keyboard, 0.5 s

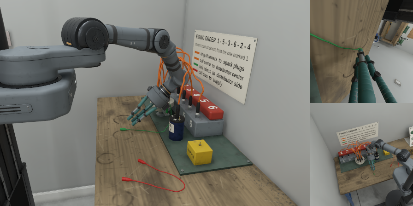R -94 460 925, -71 70 -11, -21 -36 -91, 24. Base. Camera 515, 1 37 93, 100 -3 0

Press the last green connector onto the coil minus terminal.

> a25 f15 s4 e9 l7
